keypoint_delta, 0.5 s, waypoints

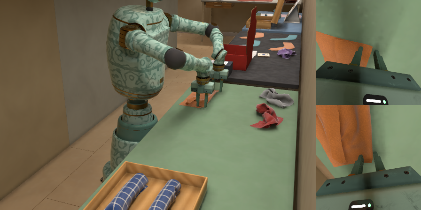R 226 698 1723, 0 100 0, 94 0 -34, 30. L 341 698 1955, 0 100 -1, 93 0 -37, 33. Base. Camera 1512, 0 38 93, 100 0 0

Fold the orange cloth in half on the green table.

R500502499506499500496499503 L499501499495500504504500500 B500501500
